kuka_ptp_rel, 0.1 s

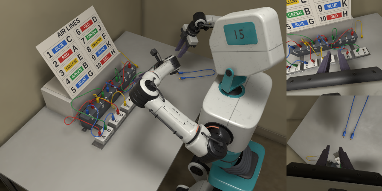R joints 135 80 -122 115 -89 81 -12, 455 -395 157, 35 0 -94, -67 70 -25, 36. L joints 120 5 -107 102 -109 72 -81, 524 -60 185, 69 -8 -72, -10 -99 1, 28. Torso joints 304. Base. Camera -19 857 1173, 34 -60 -72, -87 -50 1

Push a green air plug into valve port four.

L: PTP_REL {A1 -1.19, A2 1.94, A3 -1.50, A4 -3.03, A5 -0.53, A6 -6.40, A7 -7.50}
